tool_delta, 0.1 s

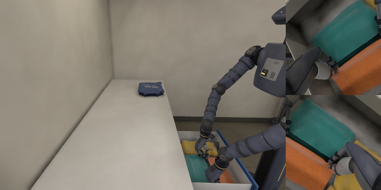R 426 786 835, 50 85 -17, -86 50 -5, 0, tips 15 40 124, 22 51 126, 6 52 125, -13 47 122, -27 49 110. L 419 787 652, 50 86 4, 86 -50 -10, 0, tips 15 -41 124, 22 -52 126, 2 -50 125, -13 -47 122, -28 -49 110. Base. Camera 1487, 0 38 93, 100 0 0

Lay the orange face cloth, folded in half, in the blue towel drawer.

R500502500t507543472i496473485m500488493r500501500l500500500 L499498499500500500500t506456472i496528485m503512493r500500500 B500500500
